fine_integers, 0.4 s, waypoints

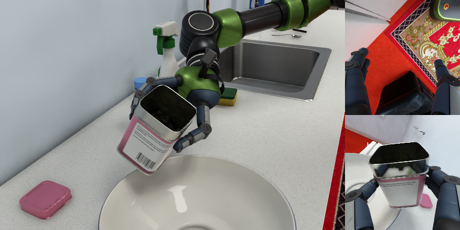R 777 16 198, 78 59 -21, 60 -62 50, 68, tips 0 -44 145, 12 41 147, -12 41 146. L 568 399 37, 0 0 -100, -100 0 0, 126, tips 0 75 145, 12 -74 147, -12 -74 147. Camera 879 461 470, -24 -84 -49, -96 29 -4
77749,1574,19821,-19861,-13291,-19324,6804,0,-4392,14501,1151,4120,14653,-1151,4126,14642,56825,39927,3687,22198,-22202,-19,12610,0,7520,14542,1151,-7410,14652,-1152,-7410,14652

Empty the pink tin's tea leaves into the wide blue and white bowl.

80239,2361,19583,-19819,-14272,-19759,5357,0,-2633,14241,1152,2733,14465,-1152,2636,14449,56837,39925,3705,22206,-22209,-8,12610,0,7519,14542,1151,-7410,14652,-1152,-7410,14652
